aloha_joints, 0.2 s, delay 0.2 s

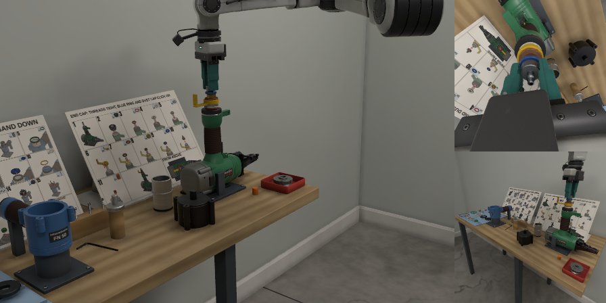R joints 31 96 -94 94 95 -86 162, 906 91 317, 0 0 -100, -99 16 0, 26. Torso joints 487. Camera -342 912 555, 79 -55 -28, -58 -81 -3
[0.536, 1.668, -1.637, 1.645, 1.664, -1.497, 2.832, 0.28, 0.487]

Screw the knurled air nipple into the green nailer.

[0.535, 1.667, -1.638, 1.644, 1.663, -1.497, 2.832, 0.44, 0.487]
